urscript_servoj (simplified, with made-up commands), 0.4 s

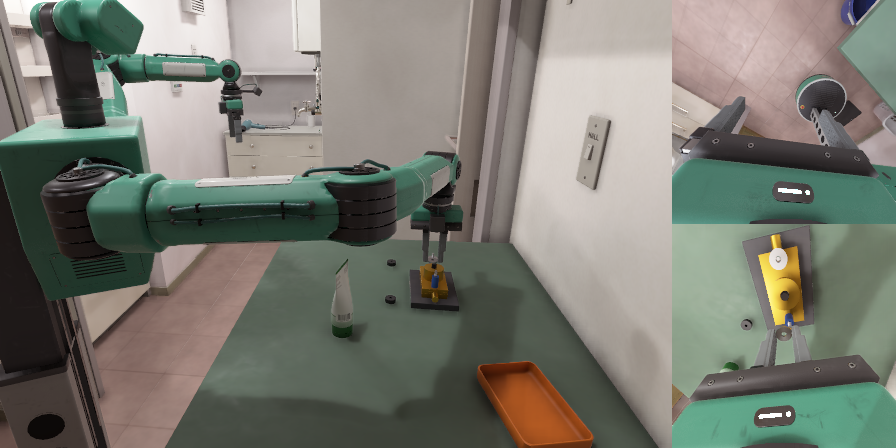R joints 93 29 -97 69 -86 86 -19, 731 -202 1126, 0 -1 -100, 86 -51 1, 23. L joints 12 120 -5 109 120 -87 14, 418 525 1319, 0 0 -100, 0 -100 0, 110. Torso joints 779. Base. Camera 189 -931 1546, 35 86 -36, 92 -38 -1
right: servoj([1.6304, 0.4988, -1.6856, 1.2028, -1.5003, 1.5087, -0.3342])
right: rq_move(201)
left: servoj([0.2020, 2.0867, -0.0882, 1.9085, 2.0916, -1.5253, 0.2514])
left: rq_move(0)
set_torso([0.779])
set_base([0.000, 0.000, 0.0000])

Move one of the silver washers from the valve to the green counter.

right: servoj([1.6154, 0.5086, -1.7016, 1.3981, -1.5218, 1.4724, -0.1498])
right: rq_move(207)
left: servoj([0.2002, 2.0862, -0.0880, 1.9086, 2.0907, -1.5240, 0.2518])
set_base([0.000, 0.000, 0.0003])
